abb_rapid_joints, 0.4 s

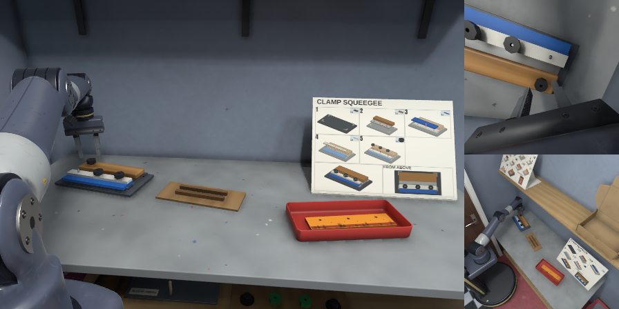R joints -21 82 9 0 89 -2, 708 248 78, 0 0 -100, -40 92 0, 42. Torso joints 528. Base. Camera -174 -291 458, 92 7 -38, 8 -100 1
MoveAbsJ [-21.0,82.5,8.9,-0.1,88.7,-2.5], vmax, fine, tool0;
g_MoveTo 41.9;
Set_torso [527.6];
Set_base [0.0,0.0,0.0];

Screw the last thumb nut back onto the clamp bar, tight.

MoveAbsJ [-21.0,83.6,10.5,-0.1,86.0,-2.5], vmax, fine, tool0;
g_MoveTo 24.8;
Set_base [-0.1,-0.1,0.0];
